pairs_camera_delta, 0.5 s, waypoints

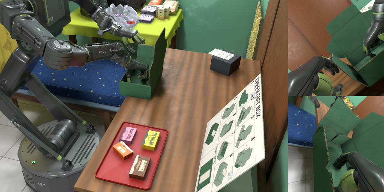R -30 -63 1492, 8 88 47, 82 -33 47, 54, tips 15 12 124, 24 82 126, 7 82 125, -10 40 66, -21 39 59. L -34 -237 1613, 48 82 31, -78 23 58, 31, tips 16 -28 123, 23 -73 125, 6 -74 124, -10 -40 63, -21 -40 58. Base. Camera 1615, 2 -82 -57

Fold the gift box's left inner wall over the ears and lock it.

R: position x=-7 y=+18 z=+8 rotation rx=-0.4 ry=-0.4 rz=+1.1 grip=+10 thumb thumb_x=+7 thumb_y=-9 thumb_z=+0 index index_x=+1 index_y=+2 index_z=+0 middle middle_x=-1 middle_y=+0 middle_z=+0 ring ring_x=+0 ring_y=+0 ring_z=+0 little little_x=+0 little_y=+0 little_z=+0 | L: position x=+14 y=+4 z=-22 rotation rx=+5.7 ry=+10.3 rz=+18.3 grip=+15 thumb thumb_x=+0 thumb_y=+10 thumb_z=+1 index index_x=+1 index_y=-5 index_z=+0 middle middle_x=+0 middle_y=-3 middle_z=+1 ring ring_x=+0 ring_y=+0 ring_z=+3 little little_x=+0 little_y=+0 little_z=+2 | base forward=+0 left=+0 turn_left=+0.0
